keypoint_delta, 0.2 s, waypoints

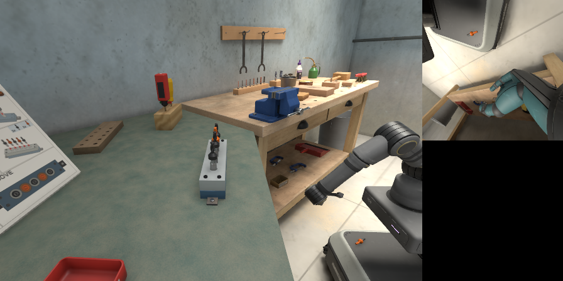R 495 627 813, 59 -3 81, -4 100 6, 22, tips 13 15 104, 13 63 106, 5 37 63. Base. Camera 1167, -2 39 92, 100 4 0

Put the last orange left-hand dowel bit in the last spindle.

R534542515488505510512501491t500500500i500500500m500500500 B500500500
